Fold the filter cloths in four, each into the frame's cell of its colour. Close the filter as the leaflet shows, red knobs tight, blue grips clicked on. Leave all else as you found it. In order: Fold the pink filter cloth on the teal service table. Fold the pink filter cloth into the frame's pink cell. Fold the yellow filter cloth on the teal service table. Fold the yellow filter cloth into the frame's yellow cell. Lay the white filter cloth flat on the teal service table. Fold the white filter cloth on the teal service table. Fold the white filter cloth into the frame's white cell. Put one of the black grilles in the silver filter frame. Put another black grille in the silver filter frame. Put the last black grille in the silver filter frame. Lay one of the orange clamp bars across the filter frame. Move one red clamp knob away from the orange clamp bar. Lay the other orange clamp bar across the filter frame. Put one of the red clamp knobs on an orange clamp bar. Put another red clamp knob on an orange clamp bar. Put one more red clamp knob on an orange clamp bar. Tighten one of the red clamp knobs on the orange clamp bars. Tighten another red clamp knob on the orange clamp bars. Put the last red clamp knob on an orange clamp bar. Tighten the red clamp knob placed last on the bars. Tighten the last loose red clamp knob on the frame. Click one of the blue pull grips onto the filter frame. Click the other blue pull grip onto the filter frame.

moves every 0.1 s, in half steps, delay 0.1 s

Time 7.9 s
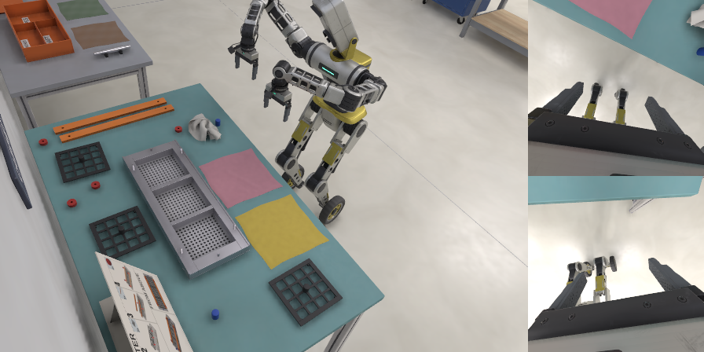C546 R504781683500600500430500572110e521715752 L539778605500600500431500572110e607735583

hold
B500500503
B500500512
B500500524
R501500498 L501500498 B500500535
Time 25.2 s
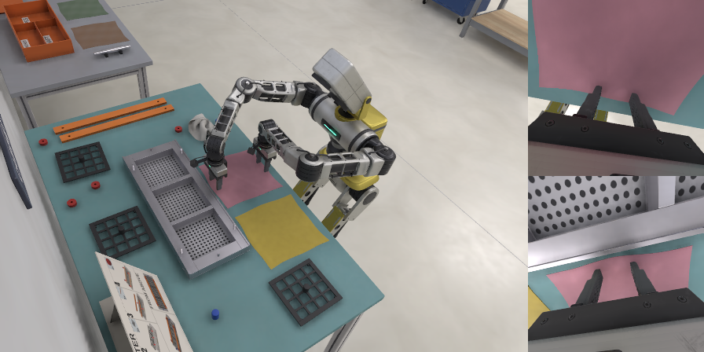C546 R481817531501600500445500584050e504745598 L529817562500600500445500583050e565751500

R500502500 L500502500
R500504500 L500504500
R500504500 L500504500
hold
hold
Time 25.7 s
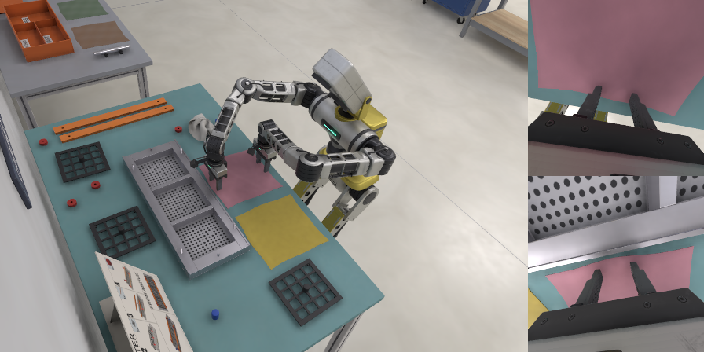C546 R481817531501600500445500584050e503746598 L529817562500600500445500583050e565751500

R500502500 L500502500
R500504500 L500504500
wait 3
R500502500 L500502500
R500504500 L500504500
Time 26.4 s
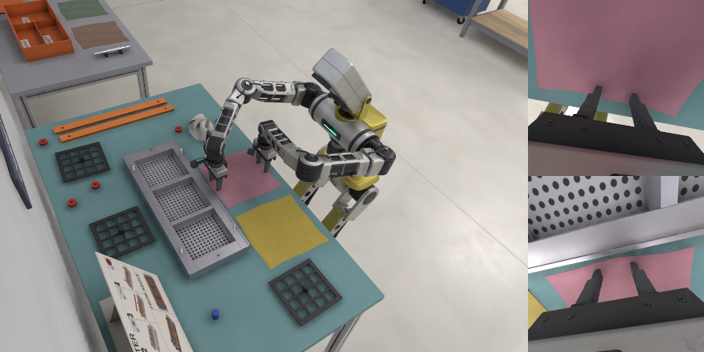C546 R481818531501600500445500584050e503746598 L529818562500600500445500583050e564751500

Le500492504
hold
hold
hold
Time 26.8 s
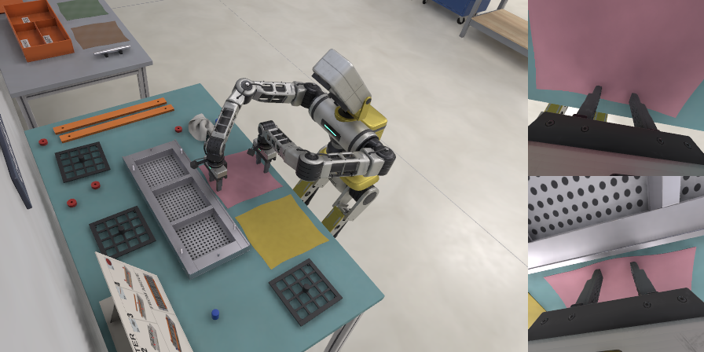C546 R481818531501600500445500584050e503747598 L529818562500600500445500583050e565750500

R500502500 L500502500
L500504500
R500504500
hold
hold
L500506500
R500504500
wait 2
R500504500500500500490 L500506500500500500490
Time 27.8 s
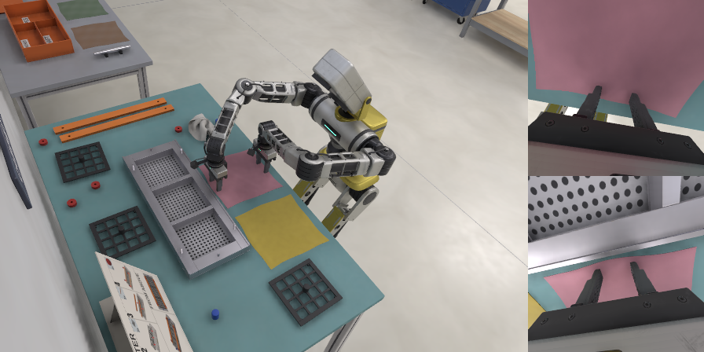C546 R481819531500600500445500584050e503747598 L529818562500600500445500583050e564750500

R500504500500500500490 L500506500500500500490
R499504502500502500503
L500506500501502498503
R499504502500500500490 L500506500501502498494
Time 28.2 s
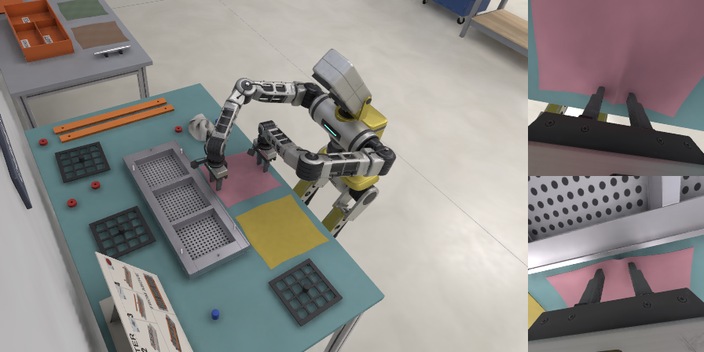C546 R481819531500600500446500584043e503747598 L529818562500600500445500584041e565750500

R500504500500500500490 L500506500500500500500
hold
hold
R500506500501500498494 L500506500500500500492
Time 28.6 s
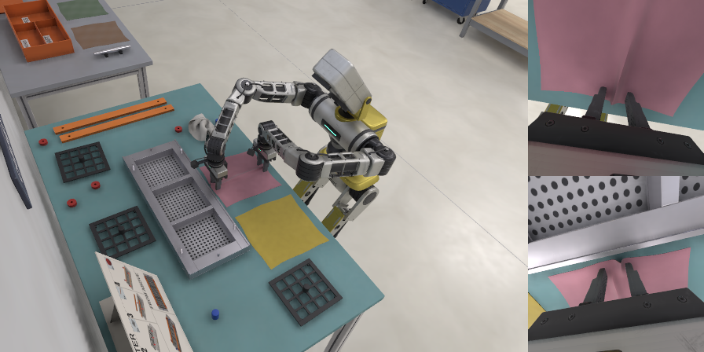C546 R481819531500600500446500584033e503747598 L529818562500600500445500584034e564750500

hold
hold
hold
R499506502500500500491 L500506500498500499493
hold
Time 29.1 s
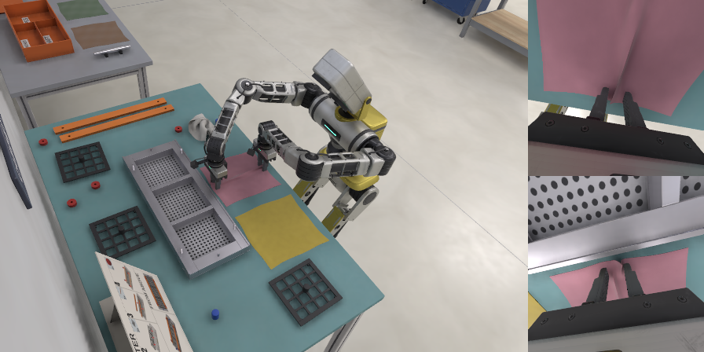C546 R481819531500600500446500584019e503747598 L529818562500600500445500584020e564750500

R499504502500500500503
R498504499500500500494 L500506500501500498492
hold
L501506498500500500500
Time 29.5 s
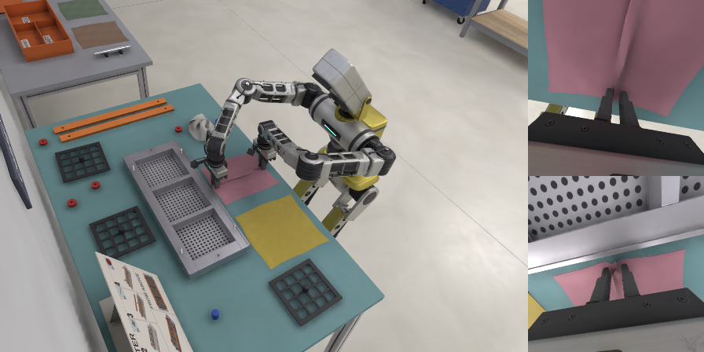C546 R481819531500600500446500584013e503747598 L529818562500600500445500584012e564750500

hold
hold
hold
R500506500500500500494 L500506500500500500495
hold
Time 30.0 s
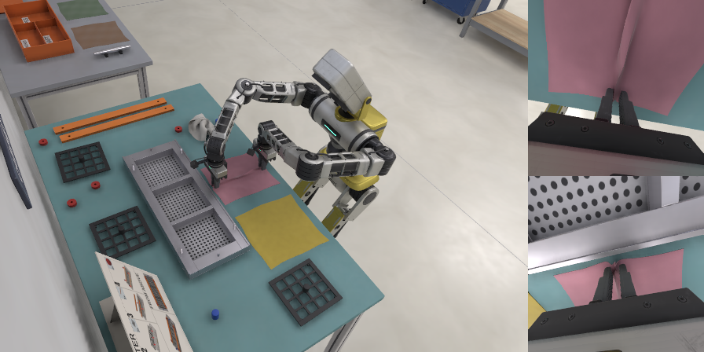C546 R481819531500600500446500584013e503747598 L529818562500600500445500584012e564750500

hold
R497504501500500500503 L501506498501500498504
hold
L502506501498500499510
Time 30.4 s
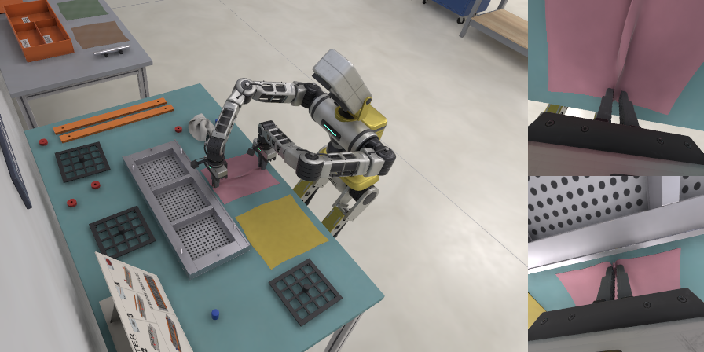C546 R481819531500600500446500584008e503747598 L529818562500600500445500584007e565750500

L502506501498500499500
R498504499500500500495 L502506501500500500491
L502506501501500498491
hold
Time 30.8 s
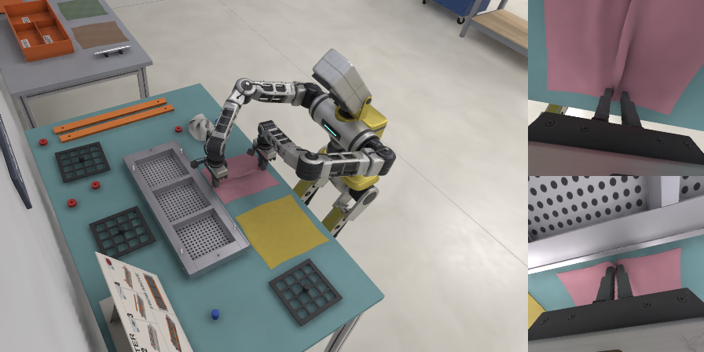C546 R481819531500600500446500584003e503747598 L529818562499600500445500584008e564750500

L502506501500500500495
L502506501500500500500
hold
hold
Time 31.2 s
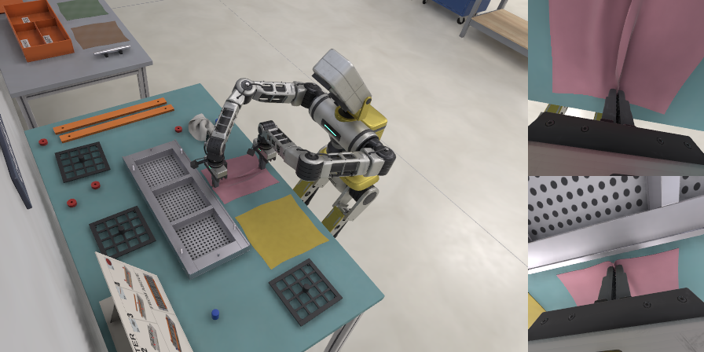C546 R481819531500600500446500584003e503747598 L529818562499600500445500584002e564750500

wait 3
R499494502 L502496501
R499484502 L502486501
R499470502 L501472503
R499462502 L500462504
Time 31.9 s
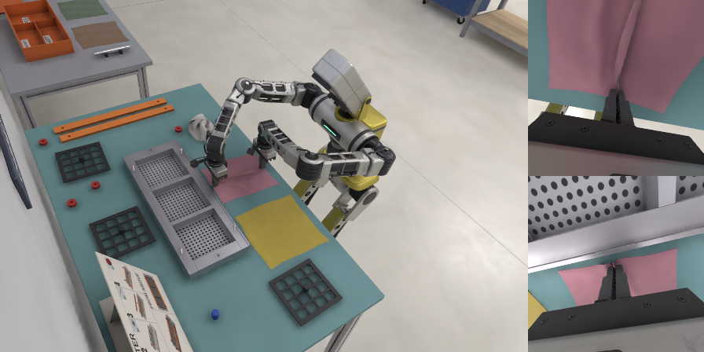C546 R481816532500600500446500584003e503745599 L529816562500600500445500584002e565749500

R498460503 L500460504
R498460503e504474505 L501460506
R500460504 L500460504
R501460503 L500460504
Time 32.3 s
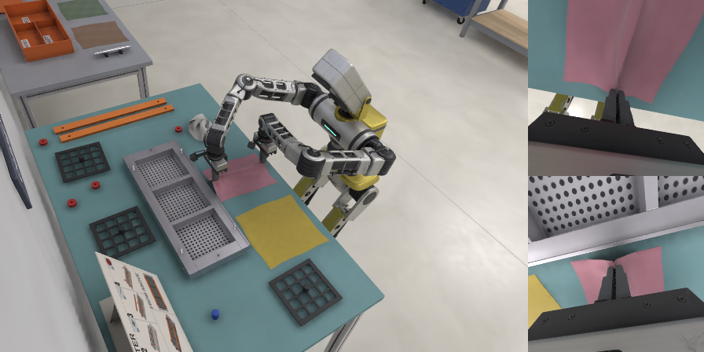C546 R481807533500600500446500584003e504740600 L529808563500600500445500584002e565744501

R498462503 L501462503
R498460503 L501460503
R499460502 L501462503
R499460502 L500460504
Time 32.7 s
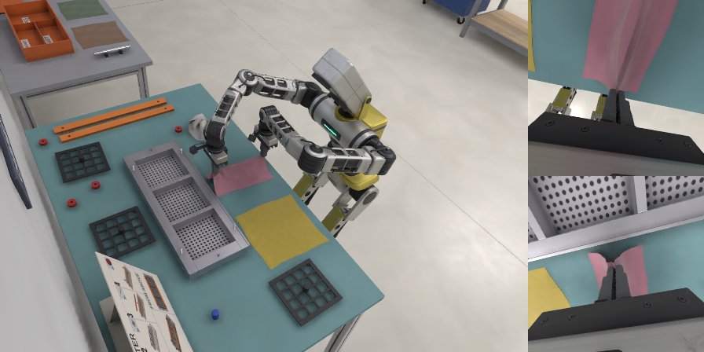C546 R481799533500600500446500584003e505737601 L529799563500600500445500584002e566740502

R500460504 L500460504
R500462504 L501462506
R498472503 L501472503
R497480501 L499482502
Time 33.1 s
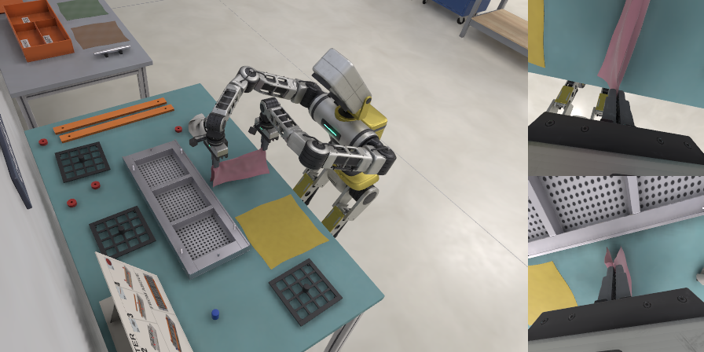C546 R480791534500600500446500584003e505734602 L529791564500600500445500584002e567737503

L500492500
hold
hold
L500500500
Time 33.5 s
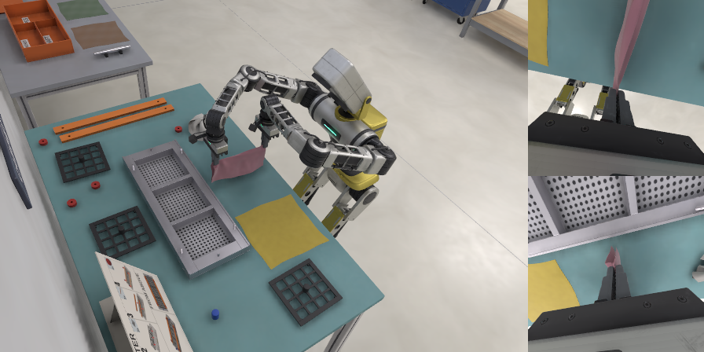C546 R480789534500600500446500584003e506734602 L529789564500600500445500584002e567736503

hold
R500500500
hold
hold
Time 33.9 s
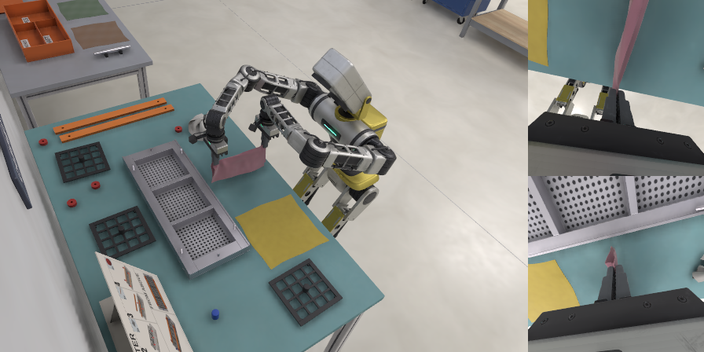C546 R480789534500600500446500584003e506734602 L529789564500600500445500584002e567736503

hold
hold
hold
hold
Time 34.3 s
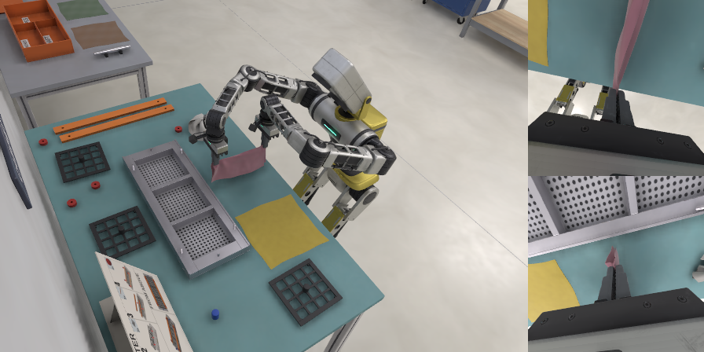C546 R480789534500600500446500584003e506734602 L529789564500600500445500584002e567736503

hold
hold
hold
hold
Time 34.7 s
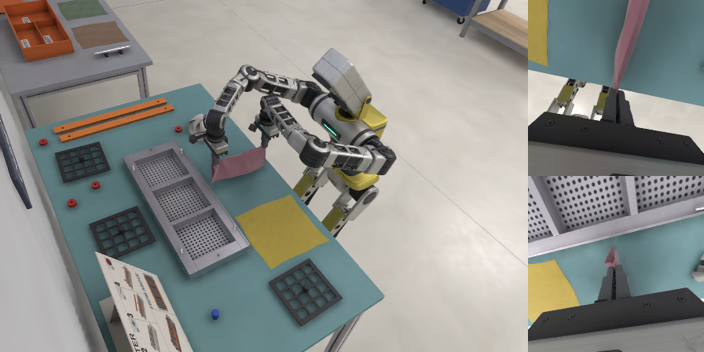C546 R480789534500600500446500584003e506734602 L529789564500600500445500584002e567736503

hold
hold
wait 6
Re494516501
Re490528501
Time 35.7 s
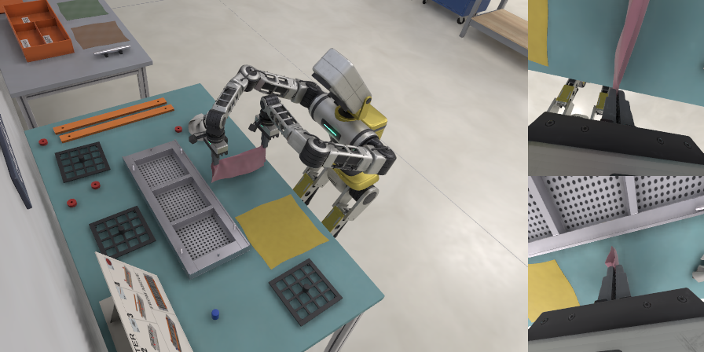C546 R480789534500600500446500584003e505735602 L529789564500600500445500584002e567736503

Re490530501
R501500498e491530496
R504504493503500502500 L505504496502500501500
R506508487505500503500 L509508489505500503500
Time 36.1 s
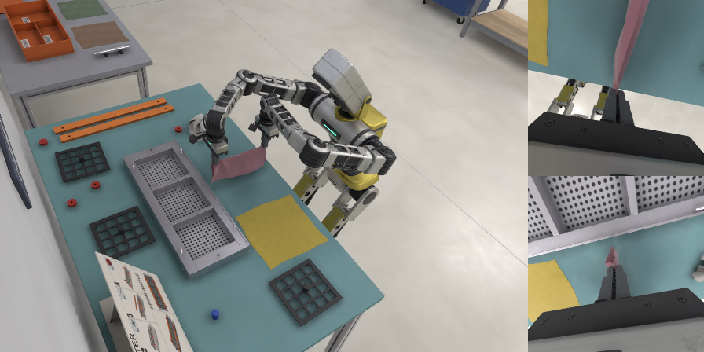C546 R481789534500600500446500584003e504741601 L529789564500600500445500584002e567736502

R510512480508500505500 L513512480508500505500
R514516478510500507500 L514516478511500505500
R515518476509498508500 L517518478511500505500
R514518478509500508500 L516518479510500507500
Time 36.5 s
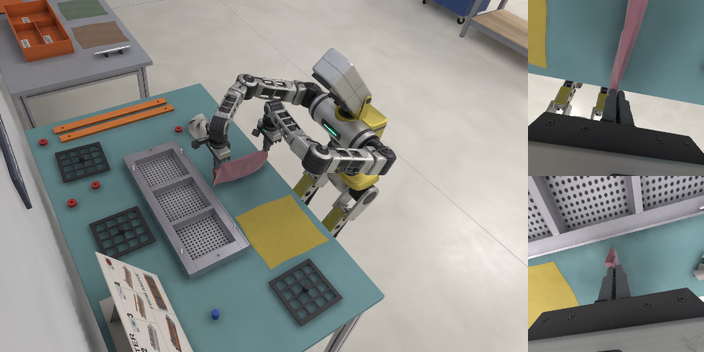C546 R483792530496600507446492584003e505741594 L531792560496600506445492583002e570739493

R514518478510500507500 L514518478510500507500
R514520478512500508500 L514520478511500505500
R511520479512500508500 L513520480513500506500
R513520480510500507500 L515520481512500508500
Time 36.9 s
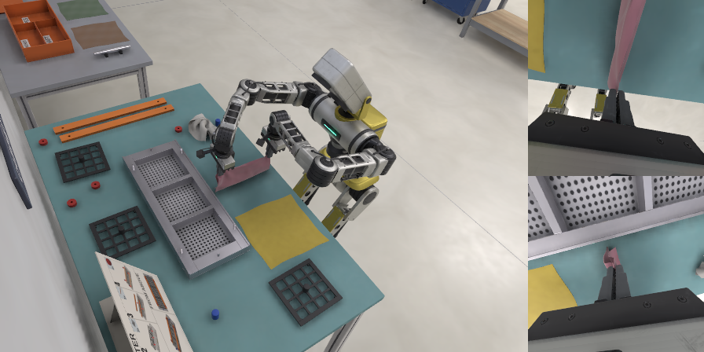C546 R486796525491599515446483583003e508742586 L534796555491599514446483582002e574743483

R512522482509500508500 L515522481510500507500
R512524482509500508500 L512524482510500507500
R511522479510500507500 L512522482510500507500
R513522480510498507500 L512522482510500507500
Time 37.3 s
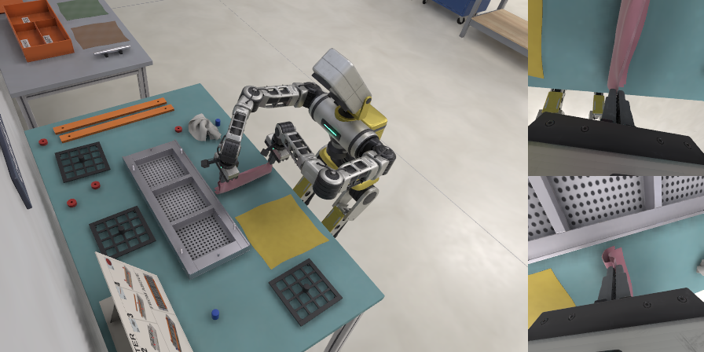C546 R489801521486597522448474581003e512745578 L537801551485596522447473581002e580748474

R512522482510498507500 L513522480510500507500
R512522482510500507500 L515524481510500507500
R513522480509500508500 L513522480508500505500
R514522478509500508500 L513520480509500504500
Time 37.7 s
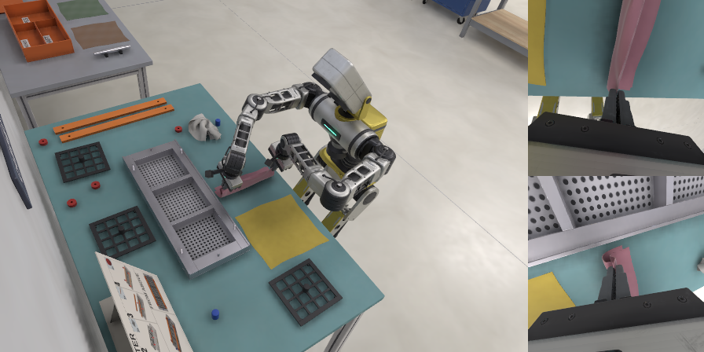C546 R492806517482594529449466579003e517748570 L540806547480594529449465578002e586753467

R513520480508500505500 L515520481509500504500
R513520480508500505500 L516522479508500505500
R511522479507500507500 L513522480508500505500
R512520477507500507500 L513520480508500505500
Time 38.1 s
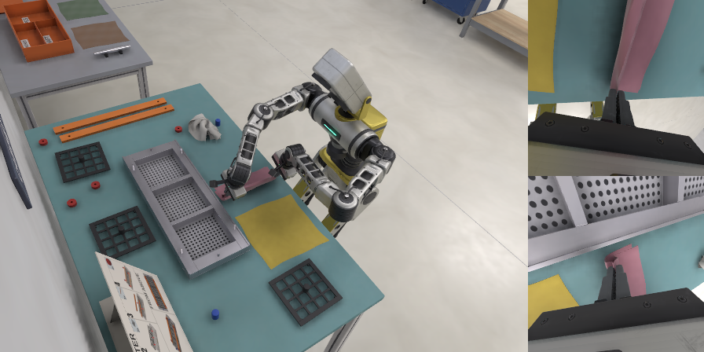C546 R495810512478591535451458576003e525753562 L543810543477591535450458576002e594758461

R512520477508500505500 L516520479508500505500
R512518477508498505500 L516518479508502505500
R515514481506496506500 L511514483507502504500
R508508491504498505500 L507510490503500502500
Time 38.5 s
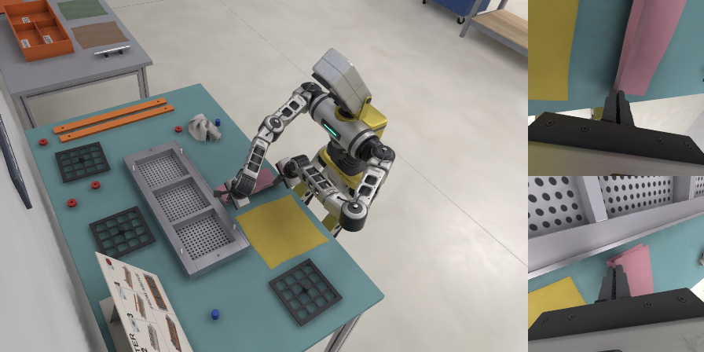C546 R498814508474588541452452573003e537760553 L546814538473587540452451573002e603762456

R502506501e509516497
Re496520502 L501502498
L500500500
hold
